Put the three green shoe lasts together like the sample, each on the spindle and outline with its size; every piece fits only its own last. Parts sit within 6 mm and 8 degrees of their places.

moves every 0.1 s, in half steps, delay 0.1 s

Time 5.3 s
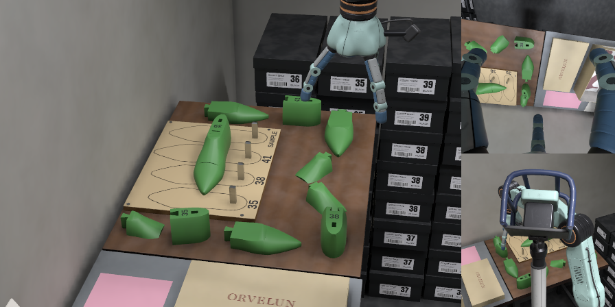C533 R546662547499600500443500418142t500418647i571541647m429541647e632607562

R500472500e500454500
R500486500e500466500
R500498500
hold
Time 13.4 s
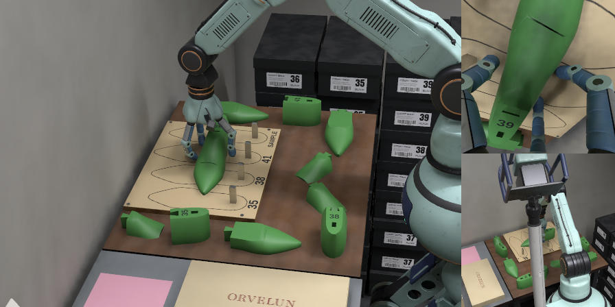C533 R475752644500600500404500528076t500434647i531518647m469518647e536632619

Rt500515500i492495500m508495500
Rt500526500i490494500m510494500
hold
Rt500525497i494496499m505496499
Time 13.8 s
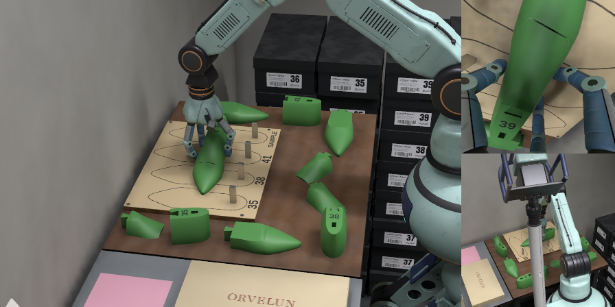C533 R475752644500600500404500528059t500447648i525516648m475516648e536632619

Rt500534493i492491497m508492497
Rt500534492i489486496m511487496
Rt500534491m513481494
Rt500534490m512480494
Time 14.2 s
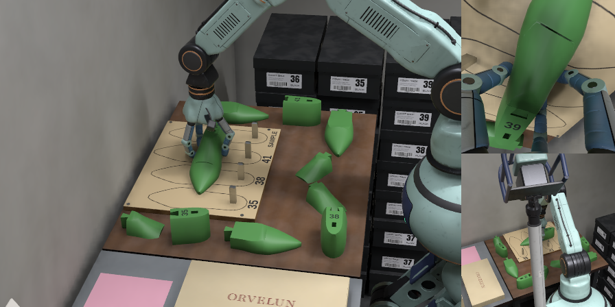C533 R475751644499600500404500528057t500454648i524521648m476521648e536632619

Ri490483495
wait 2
R501478502502504499500
R503452507502510499500
R509436518500530500500
R516436530499552498500
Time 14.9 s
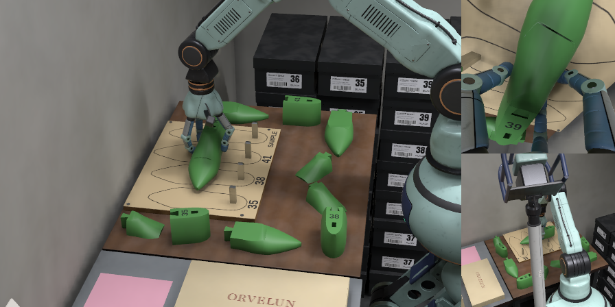C533 R475747644499600500405499531057t500454647i524522649m476521649e538629618

R519446537499564498500
R521462541500568500500
R521476541500566500500
R521482541500566500500
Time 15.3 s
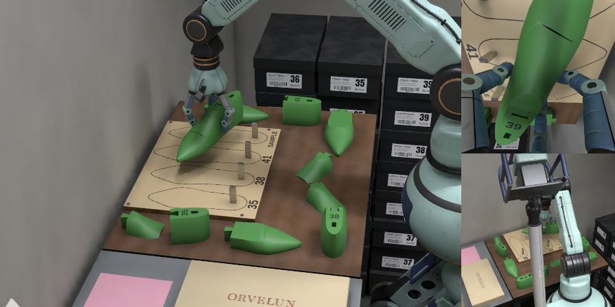C533 R479736652499600500428500570057t500455647i524522649m476521648e544623620

R521488541500568500500
R521492541502568499500
R520496539502566499500
R522500539500566500500
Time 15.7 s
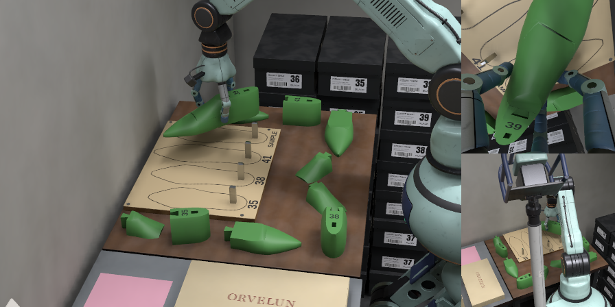C533 R484733661499600500472499596057t500455647i524522649m476521648e547622624

R520506535500560500500
R516510530500550500500
R512516523500538500500
R506518515500524500500
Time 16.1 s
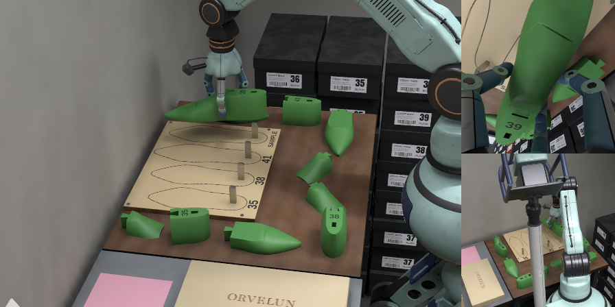C533 R488735669500600501516500599057t500455647i523522648m476521648e548623628

R503510507502512499500
R503502501
R501498497500500500500
hold
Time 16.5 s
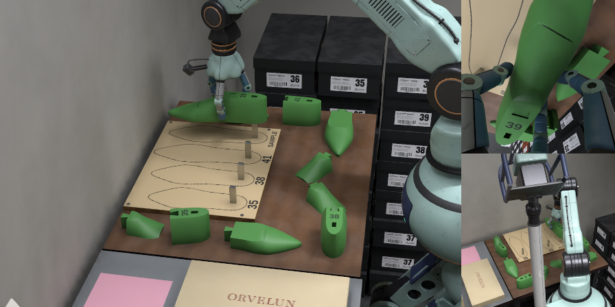C533 R489738671500600501528499596056t500455647i523522648m476521648e547625629

R500498500
R499502498
R497504497
R497508499
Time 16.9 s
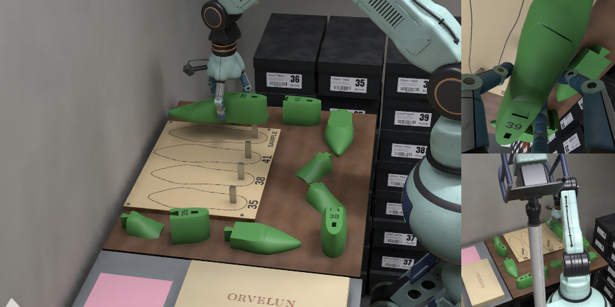C533 R489738671500600501528499596056t500455647i523522648m476521648e547625629

R500510500
R500516500
R500522500
R499530498
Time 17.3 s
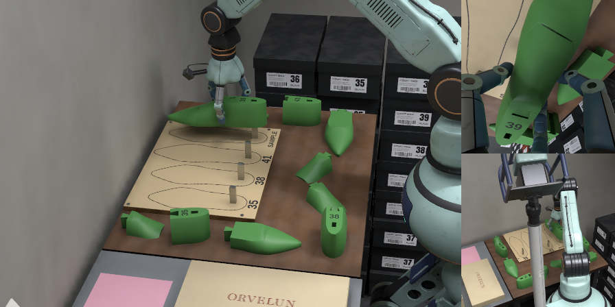C533 R489741671500600501528499596056t500455647i523522649m477521648e546627630

R499534498
R500530500501500502500
R500526500
R500518500
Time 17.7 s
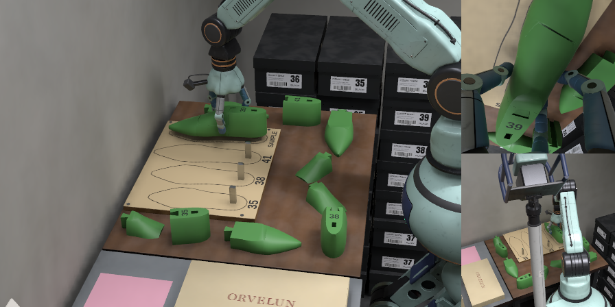C533 R489749671500600501528499596056t500455647i523522648m477521648e543630631

R500508500
R500502500
hold
hold
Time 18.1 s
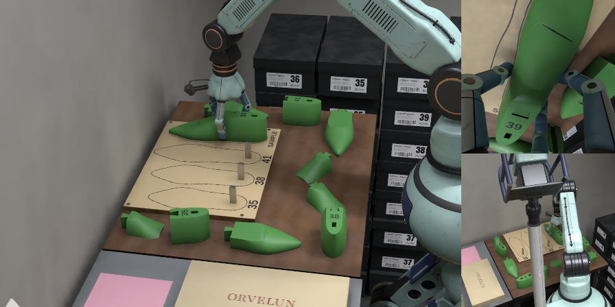C533 R489751671499600502528499596056t500455647i523522648m477521648e543632632

Rt500493500i517510501m484509501
Rt500490499i518511501m483510501
Rt500487499i520511501m482510501
R500502500t500494499i517508498m484508498
Rt500504500i507499498m492500498
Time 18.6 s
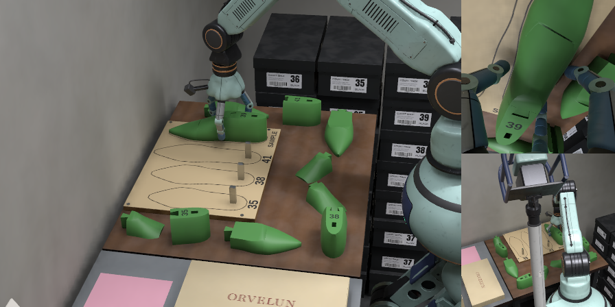C533 R489751671499600502528499596085t500446647i539531650m463529650e543632632

Rt500508500i502495498m497496498
Rt500507500i499494498m501494498
Rt500504500i499496499m501496499
hold
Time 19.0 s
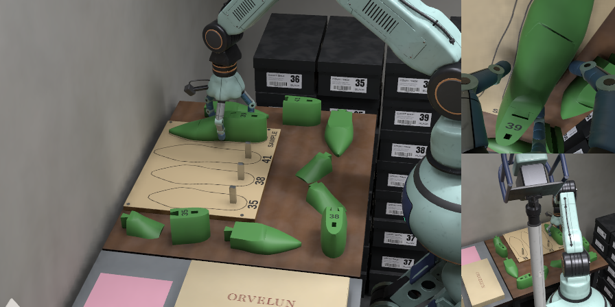C533 R489752671499600501528499596087t500451647i545529647m456528647e543632632

Ri500499500
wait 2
R499474498
R499446498
R503420497
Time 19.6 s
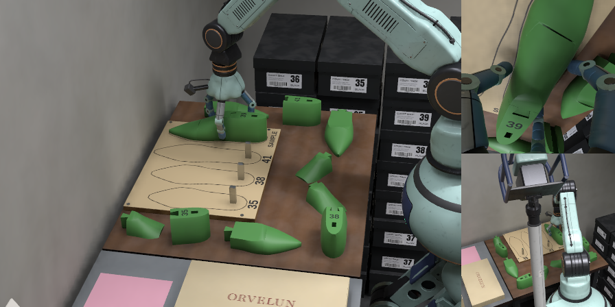C533 R489751670499600501528499596085t500452647i545527647m456526647e543631631

R513412501
R549438521499500498500
R588472542
R606492554
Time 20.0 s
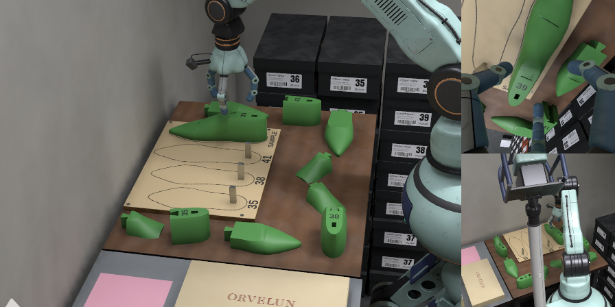C533 R493733672499600502528499596084t500453647i545527647m456526647e551621628

R609500556497502499500
R607506552
R606512550
R596518546
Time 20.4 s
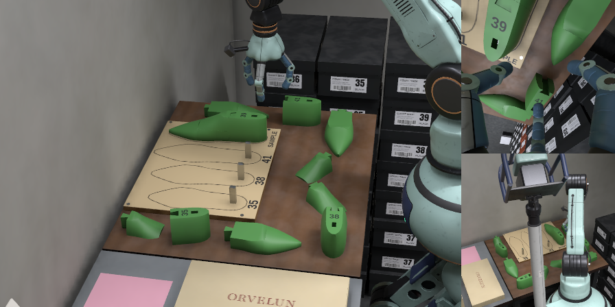C533 R517733684499600500528500596084t500453647i545527647m456526647e561615633

R581522541499500498500
R554524526
R532526515
R514518507
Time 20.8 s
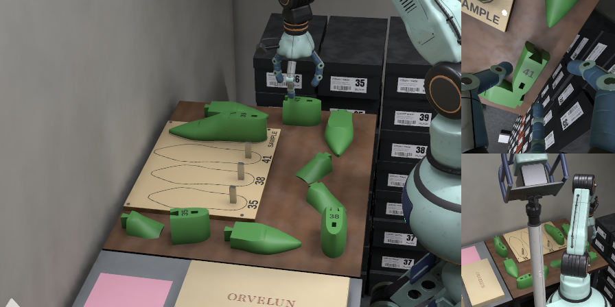C533 R534737692500600500528501596084t500453647i545527647m456526647e567615638

hold
hold
hold
Rt500482500i484490500m515491500
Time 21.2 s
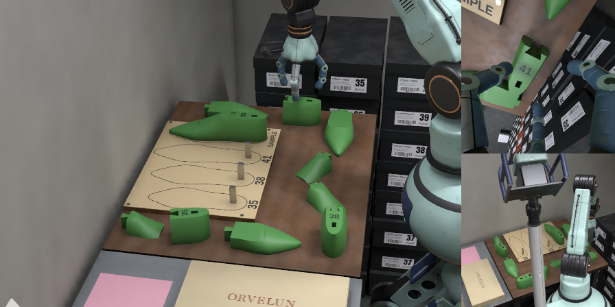C533 R536740693500600500528500596084t500453647i545527647m456526647e567616640

hold
Ri485490500m515491500
Ri490494499m510494499
Rm506496500
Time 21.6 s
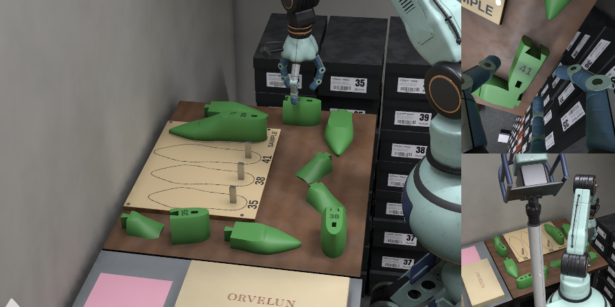C533 R536740693500600500528500596072t500435647i530517647m471517647e567616640

hold
Rm501499500
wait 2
R498520501
R496542501
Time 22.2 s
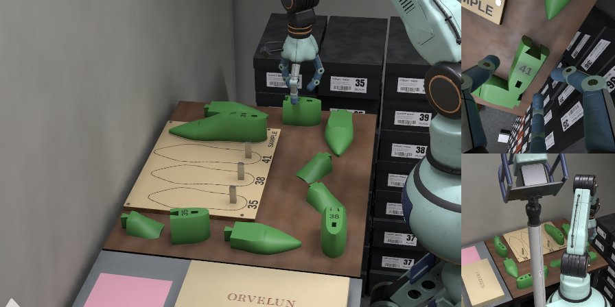C533 R536740693500600500528500596065t500435647i525514646m476514647e567616640

R496552501
R498550501
R499540498
R501528497
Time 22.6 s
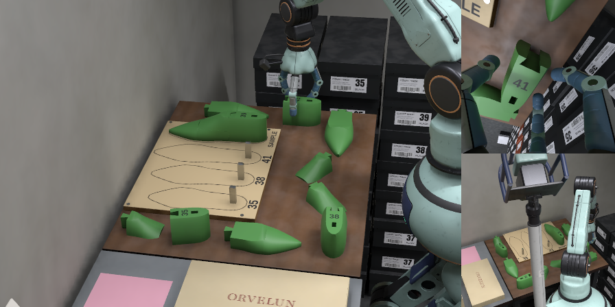C533 R535750693500600500528500596065t500435647i525514646m476514647e564622644

R500514500
R500506500
hold
hold
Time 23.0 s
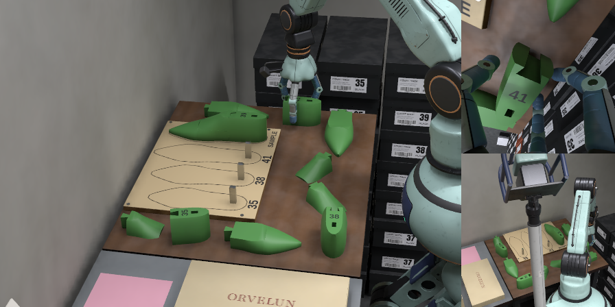C533 R535754693500600500528500596065t500435647i525514646m476514647e562624646

Rt500514500i491495500m509495500
Rt500526500i490494501m511494500
Rt500523500i490494500
Rt500517499i492496499
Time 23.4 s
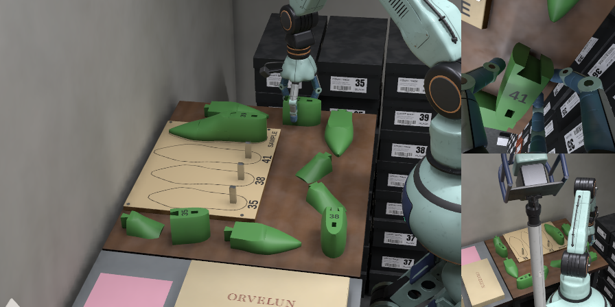C533 R535754693500600500528500596049t500447647i520511647m481511647e562624646

Rt500524497i489490497m508492498
Rt500530494i488488496m511487495
Ri490487496m512484494
Rt500527494i491485495m512479491
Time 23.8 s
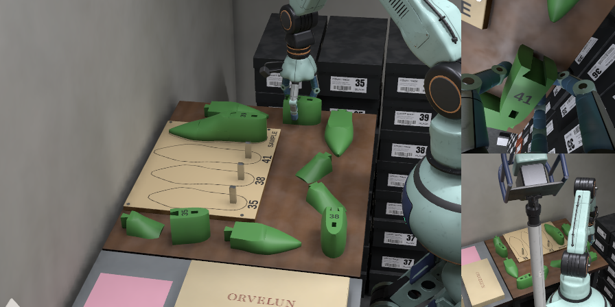C533 R535754693500600500528500596044t500453648i516515649m484514649e562624646

Rm511476489
Ri492485495m511476489
hold
hold
R500474500
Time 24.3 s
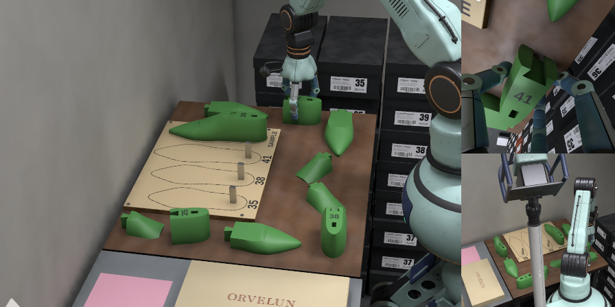C533 R535754693500600500528500596043t500453648i515514649m484513649e563624646

R497444497
R480420478
R461408455
R440420436
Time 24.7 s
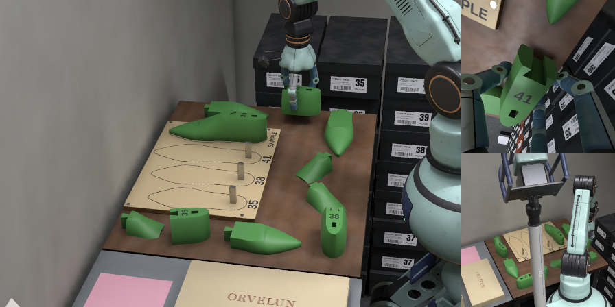C533 R534743691500600500528500596043t500453648i515514649m484512649e565618640

R425440420499498498500
R417460411499496498500
R416476409
R415490407498498501500
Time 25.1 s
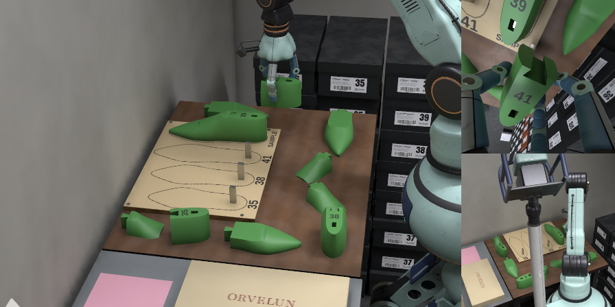C533 R518729675501600501527499596043t500453648i515514649m484512649e564610626

R414502410498498501500
R423516417497498499500
R434526427498498501500
R457532453498498501500
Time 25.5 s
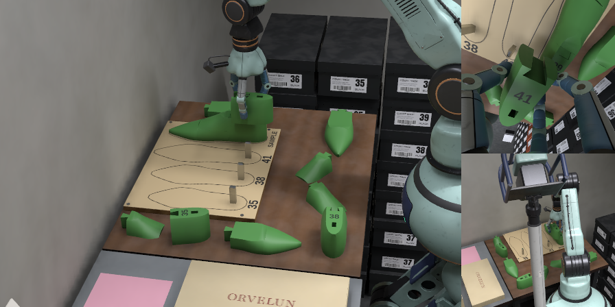C533 R500730655501600500526499597042t500453648i515514649m484512649e556612619

R477534475
R489522489
hold
hold
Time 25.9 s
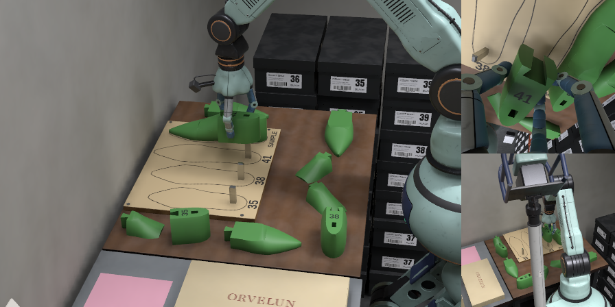C533 R494736647502600500525500597042t500453648i515514649m484512649e551616618

hold
R501504502501498502500
R501508502500496504500
R501510502
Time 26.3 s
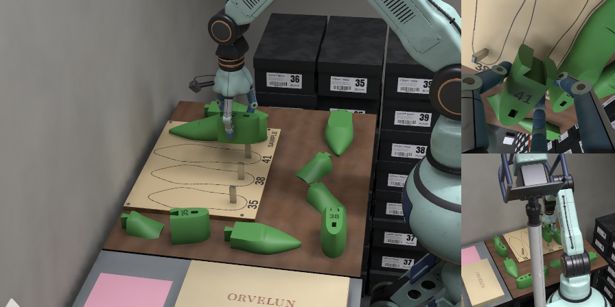C533 R494737648501600500524500597042t500453648i515514649m484512649e551616618

R501510502
R500518500
R500524500
R500532500
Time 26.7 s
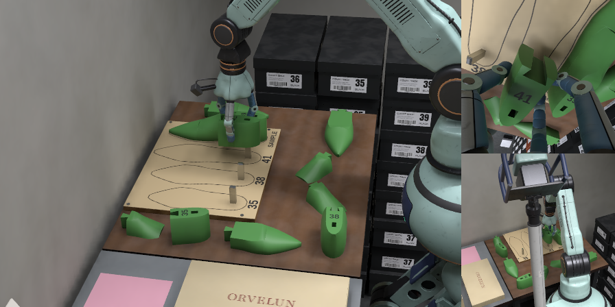C533 R494740648499600500523500597042t500453648i515514649m484512649e550617618

R500536500
R500532500
R500526500
R500518500
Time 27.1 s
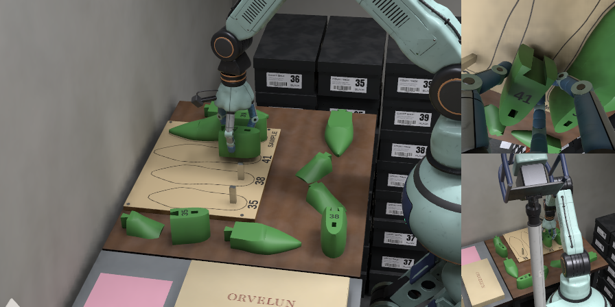C533 R494747648499600500523501597042t500453648i515514649m484512649e546621620

R500512500
hold
hold
Rt500503499i507503500m494503500
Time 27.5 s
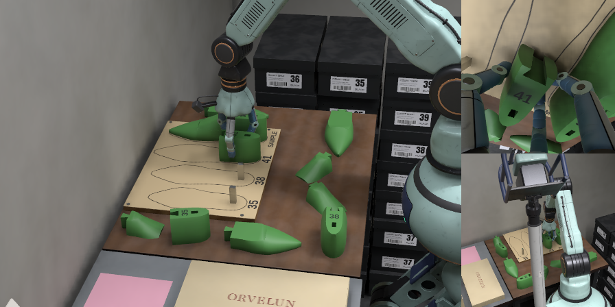C533 R494750648499600500523501597042t500453648i515514649m484512648e545622621

Rt500472496i511506499m490506500
Rt500469495i510505499m488506500
Rt500470494i512506500m489505501
Rt500492499i507502500m498500500
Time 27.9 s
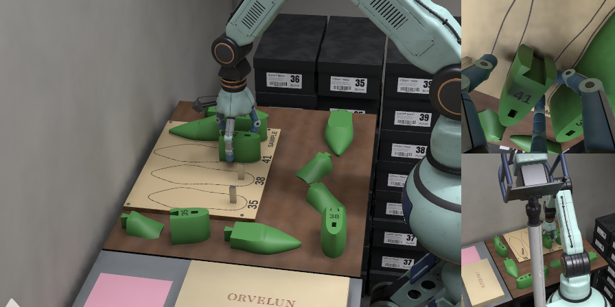C533 R494750648499600500523501597073t500427645i524519648m475517648e545622621

Rt500507503i504499499m502497499
Rt500512503i501497498
Rt500510502m502497498
Ri501498499
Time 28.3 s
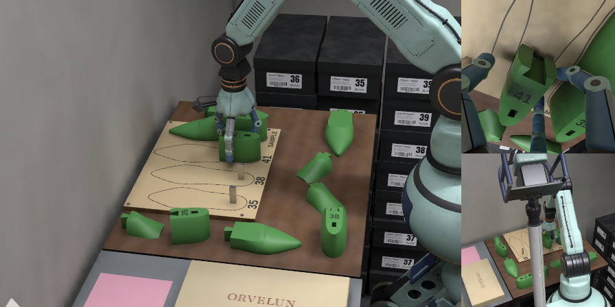C533 R494750648499600500523501597073t500431646i529518647m475516648e545622621

hold
hold
R500474500t500501500
R500442500
R497420493502498499500
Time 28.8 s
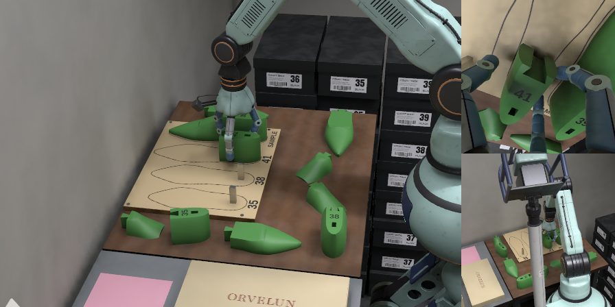C533 R494748648499600500523501597069t500434646i529517647m476514647e546621620

R488414477
R471438438499494498500
R456474401499490498500
R449496385499488498500
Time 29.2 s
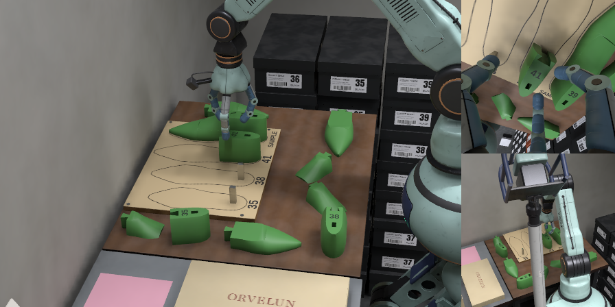C533 R491731641499600500521500598069t500435646i530517647m476514647e552613614

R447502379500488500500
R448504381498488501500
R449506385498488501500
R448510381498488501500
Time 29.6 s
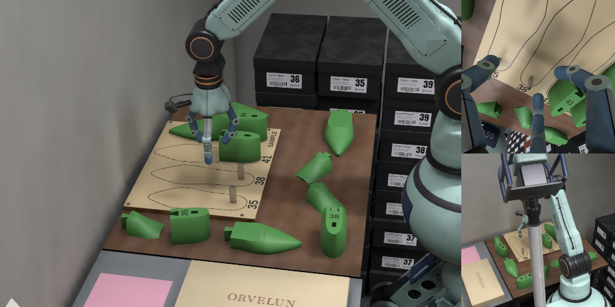C533 R480731616500600501512499599069t500435646i530517647m476514647e547615603

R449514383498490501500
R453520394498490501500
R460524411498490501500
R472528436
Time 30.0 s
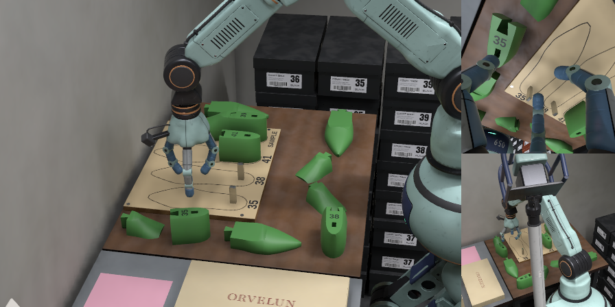C533 R469734590500600500504500600069t500435646i530517647m476514647e540621593

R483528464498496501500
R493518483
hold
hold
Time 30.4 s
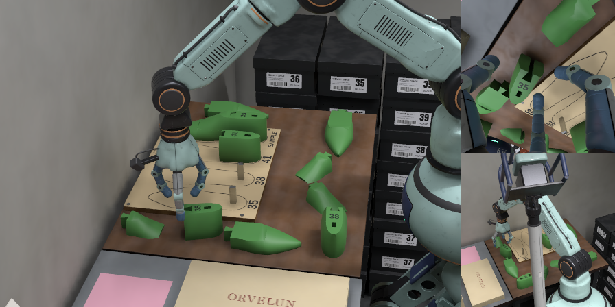C533 R464739580500600500500500600069t500435646i530517647m476514647e535627589

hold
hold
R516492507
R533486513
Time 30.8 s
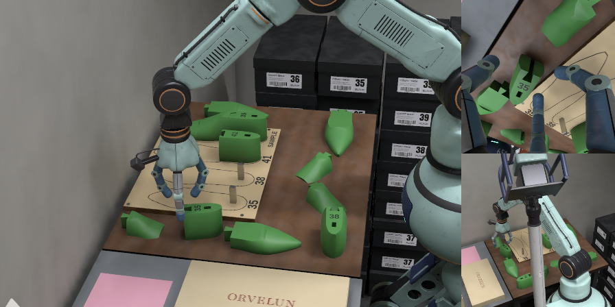C533 R464739580500600499500501600069t500435646i530517647m476514647e535627589

R536496514
R528510510502500499500
R516512507502500499500
hold
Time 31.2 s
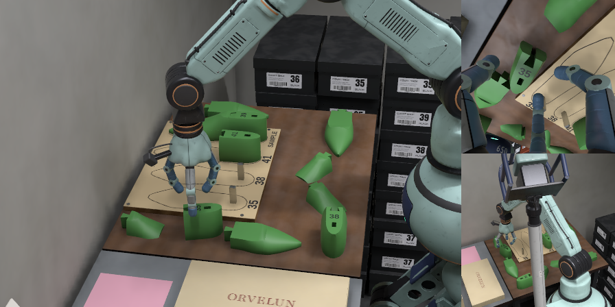C533 R471739583500600500500500600069t500435646i530517647m476514647e539622590

hold
hold
R499520498
R499542498
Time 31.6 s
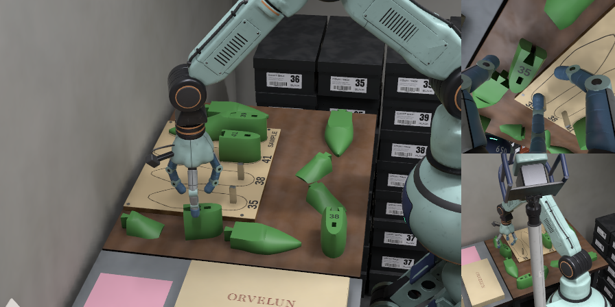C533 R472740583500600500500500600069t500435646i530517647m476514647e539622590

R499552498
R500550500
R500542500
R500530500
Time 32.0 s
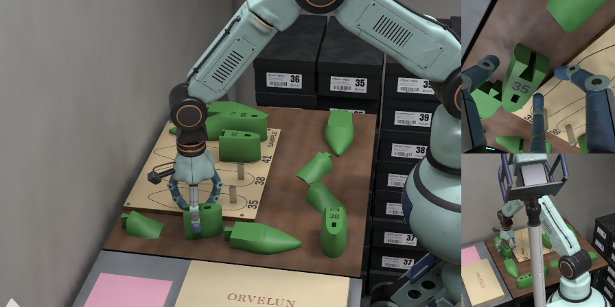C533 R472751583500600500500500600069t500435646i530517647m476514647e535627590

R500516500
hold
hold
Rt500516500i492495500m509495500
Rt500526500i490494501m510494500
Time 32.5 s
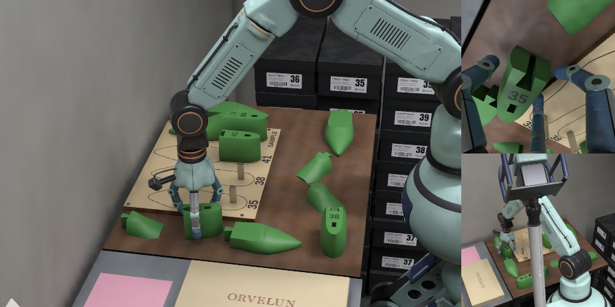C533 R472754583500600500500500600069t500435646i530517647m476514647e533630590

Ri490494501m510494500
Rt500519499i488494500m507496500
Rt500526497i488492499m510491498
Rt500529495i488489497m511486495
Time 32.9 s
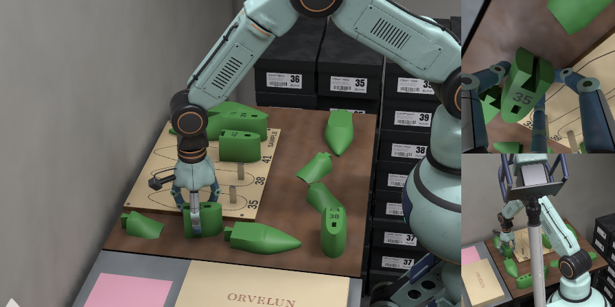C533 R472753583500600500500500600048t500452647i521515649m483513648e533629589

Ri491486496m512481492
Rm512478491
Ri492485496m511478491
Ri493485496
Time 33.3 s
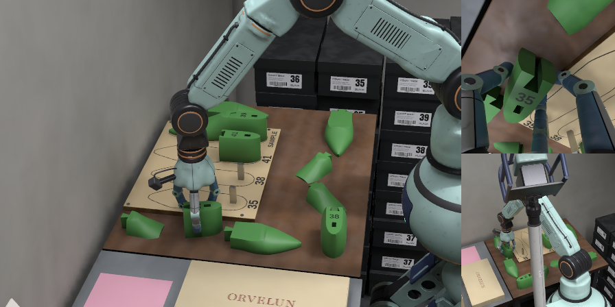C533 R472753583500600500500500600045t500454648i518516650m484515649e533629589

hold
hold
R501480502
R503456503
R510432513500504500500
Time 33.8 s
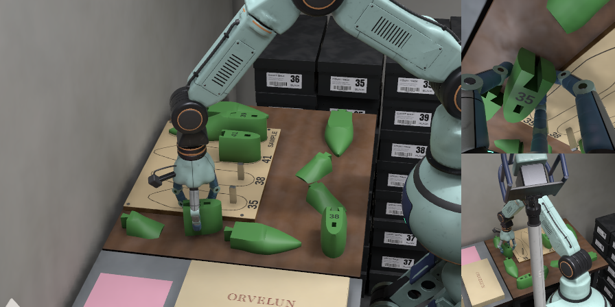C533 R472750583500600500500500600045t500454648i519516650m484514649e534628590

R519418527499510498500
R534424547499518498500
R547442563499524498500
R550470566500526500500
